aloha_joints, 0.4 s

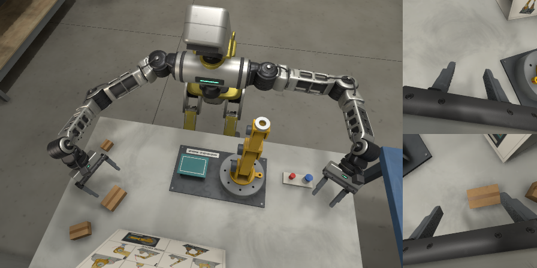R joints 69 52 -45 71 -87 95 -54, 543 -329 122, 18 46 -87, 93 -36 0, 110. L joints 87 90 -80 91 -66 59 -35, 482 464 150, 61 -36 -71, -50 -87 0, 54. Torso joints 247. Base. Camera 751 85 973, -48 -9 -87, -17 99 -1
[1.513, 1.577, -1.389, 1.584, -1.145, 1.022, -0.611, 0.49, 1.208, 0.913, -0.782, 1.233, -1.519, 1.660, -0.945, 1.00, 0.247, 0.000, 0.000, 0.000]

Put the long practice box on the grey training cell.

[1.514, 1.581, -1.388, 1.589, -1.144, 1.021, -0.611, 0.49, 1.206, 0.917, -0.780, 1.240, -1.517, 1.660, -0.942, 1.00, 0.247, 0.040, 0.000, -0.011]
